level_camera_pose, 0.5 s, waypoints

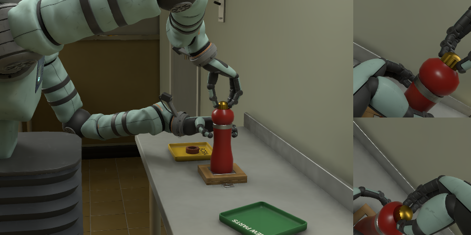R 111 240 1180, 0 100 0, 97 0 23, 20, tips 12 22 105, 20 55 106, 6 55 105. L 110 317 1187, 42 12 -90, -91 0 -42, 54, tips 13 -6 105, 20 -73 106, 5 -72 105. Base. Camera 428, 0 23 97, 100 0 0
R528560545500600500597500523020t500500500i500500500m500500500 L528579547542512410409500458054t500500500i500500500m500500500 B500500500

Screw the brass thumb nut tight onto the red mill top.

R528560545500600500598500479002t502518494i499490497m499491497 L528579547542511410409500458055
